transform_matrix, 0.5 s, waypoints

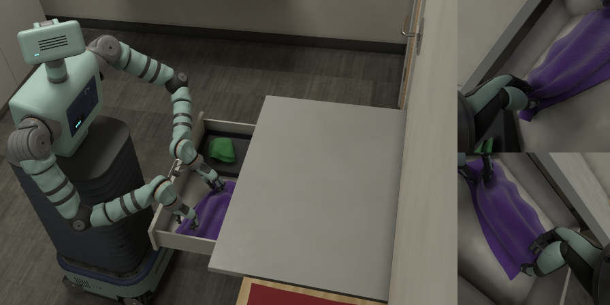R 482 -120 700, -24 -3 -97, 96 10 -25, 30, tips 13 18 105, 18 61 105, 4 61 106. L 505 79 666, 7 0 -100, -100 5 -7, 5, tips 13 -45 103, 18 -62 105, 3 -63 104. Base. Camera 1181 -1141 2320, -30 62 -73, 94 34 -10
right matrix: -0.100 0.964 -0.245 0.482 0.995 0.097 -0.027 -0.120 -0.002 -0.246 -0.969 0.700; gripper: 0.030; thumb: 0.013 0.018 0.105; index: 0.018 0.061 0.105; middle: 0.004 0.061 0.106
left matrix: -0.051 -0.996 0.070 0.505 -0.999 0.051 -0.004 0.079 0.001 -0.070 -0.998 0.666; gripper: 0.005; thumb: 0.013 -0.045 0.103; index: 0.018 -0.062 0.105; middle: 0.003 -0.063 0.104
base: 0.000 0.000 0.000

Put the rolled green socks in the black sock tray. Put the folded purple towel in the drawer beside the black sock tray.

right matrix: -0.100 0.964 -0.245 0.482 0.995 0.096 -0.027 -0.120 -0.002 -0.246 -0.969 0.700; middle: 0.004 0.061 0.105
left matrix: -0.051 -0.998 -0.026 0.493 -0.999 0.051 -0.001 0.080 0.002 0.026 -1.000 0.678; gripper: 0.000; thumb: 0.017 -0.072 0.087; index: 0.017 -0.039 0.098; middle: 0.004 -0.052 0.102
